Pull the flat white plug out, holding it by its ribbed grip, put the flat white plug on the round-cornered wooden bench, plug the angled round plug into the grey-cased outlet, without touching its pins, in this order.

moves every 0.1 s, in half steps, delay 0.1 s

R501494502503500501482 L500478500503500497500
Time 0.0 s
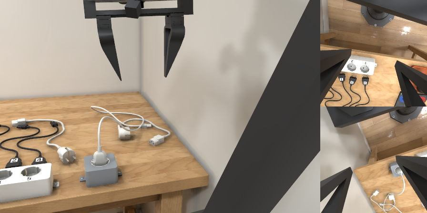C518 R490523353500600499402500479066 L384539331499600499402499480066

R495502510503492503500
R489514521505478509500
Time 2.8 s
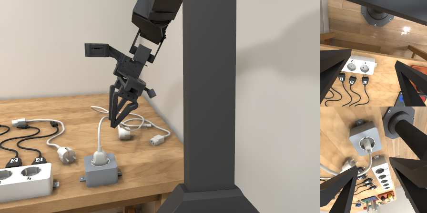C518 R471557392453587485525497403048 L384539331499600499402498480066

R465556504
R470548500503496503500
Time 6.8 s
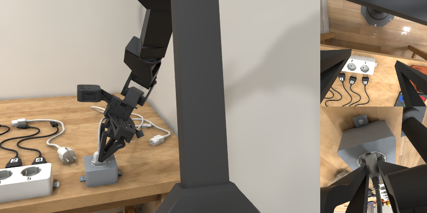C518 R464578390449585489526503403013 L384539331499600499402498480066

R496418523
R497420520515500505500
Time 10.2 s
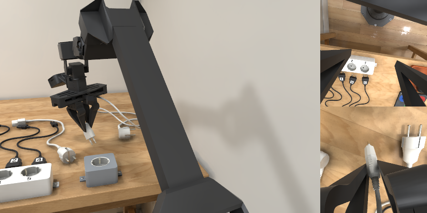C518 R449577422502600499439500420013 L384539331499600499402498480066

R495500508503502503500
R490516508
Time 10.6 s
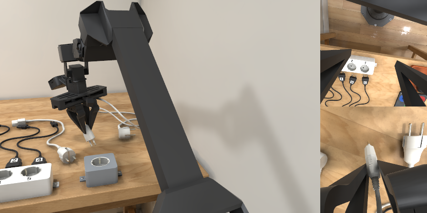C518 R448579423501600499439500421013 L384539331499600499402498480066

R475528518503502503500
R471526519503500501500
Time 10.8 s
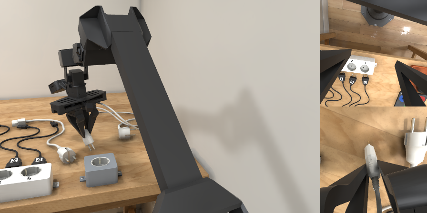C518 R447582424500600499438500421014 L384539331499600499402498480066

R474532516
R479534512
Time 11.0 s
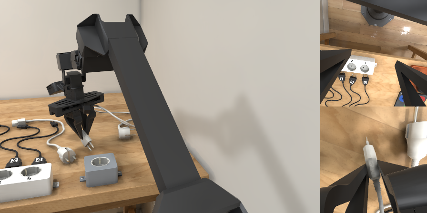C518 R445584425500600501439500421014 L384539331499600499402498480066

R485528510
R489516510
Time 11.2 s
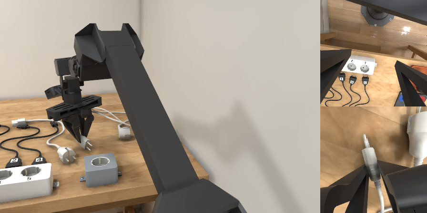C518 R443587426500600500439500421014 L384539331499600499402498480066

hold
R497504503501502502500
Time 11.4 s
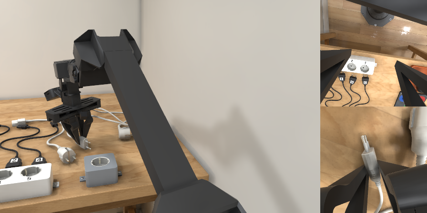C518 R442588427500600500439500421013 L384539331499600499402498480066

hold
hold
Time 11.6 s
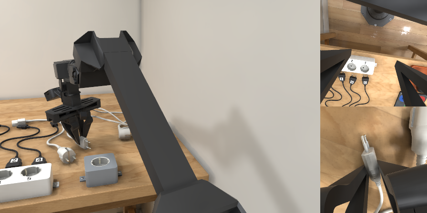C518 R442588427500600500439500421013 L384539331499600499402498480066

hold
hold
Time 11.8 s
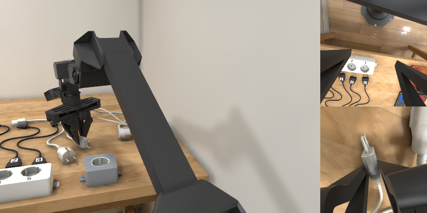C518 R442588427499600501438500421014 L384539331499600499402498480066

R500502500500502500534
hold
hold
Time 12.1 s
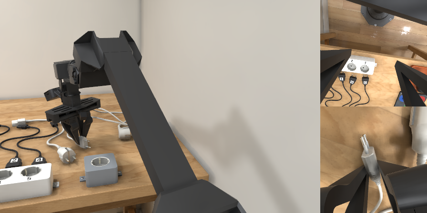C518 R442588427499600501438500421013 L384539331499600499402498480066

hold
hold
hold
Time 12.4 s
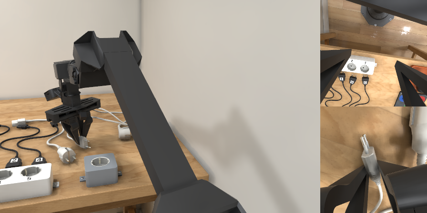C518 R442588427499600501438500421013 L384539331499600499402498480066

hold
hold
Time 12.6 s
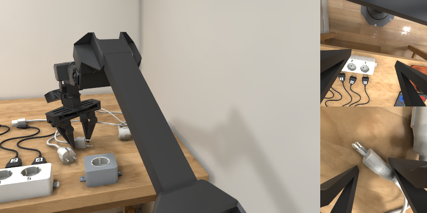C518 R442590427500600500438500422048 L384539331499600499402498480066

R498482505503500501500
R498442511507498502500
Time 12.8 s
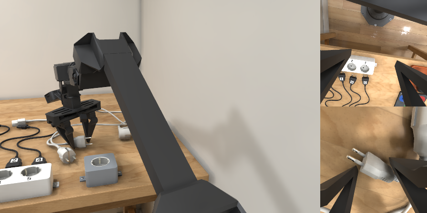C518 R442590427500600500438500422048 L384539331499600499402498480066

R500400517513494501500
R505374519518488497500
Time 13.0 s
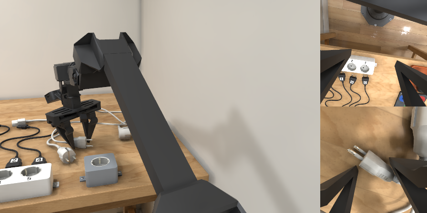C518 R442590426500600499438499422048 L384539331499600499402498480066

R510362522524482495500
R517376523526476490500
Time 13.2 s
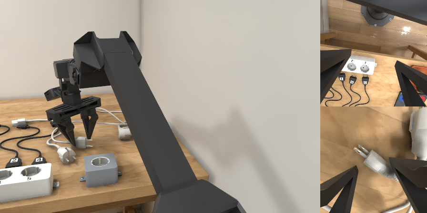C518 R443586427502600500440501420048 L384539331499600499402498480066

R525404523529472485500
R533430520529470481500
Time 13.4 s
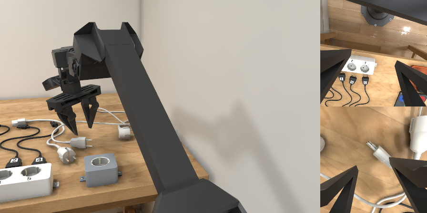C518 R445578428504600505445507417048 L384539331499600499402498480066

R536440521531468480500
R537442520531468480500
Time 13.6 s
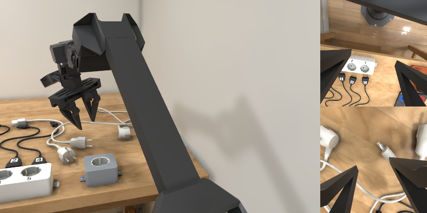C518 R448575429510599511453514413048 L384539331499600499402498480066

R537444520531468480500
R539446518531468480500
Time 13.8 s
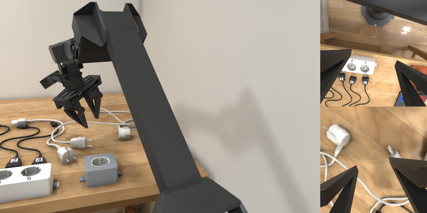C518 R451574431514597518462523410048 L384539331499600499402498480066

R540450517530466478500
R541452519530466478500
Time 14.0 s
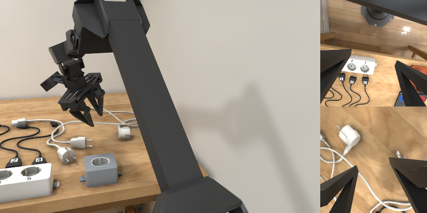C518 R454573432519595526471530409048 L384539331499600499402498480066

R542454521530468478500
R543458524531468480500
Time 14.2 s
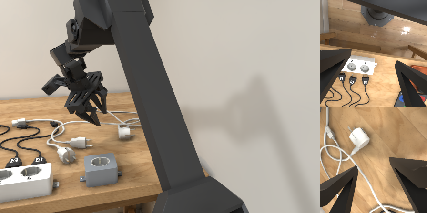C518 R458573432522592533482537409048 L384539331499600499402498480066

R546464526531470480500
R546478528531470480500
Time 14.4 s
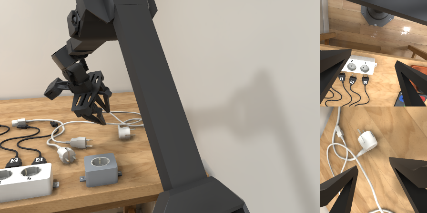C518 R461573434525588541493544410048 L384539331499600499402498480066

R546494526528470479500
R537510518523472481500
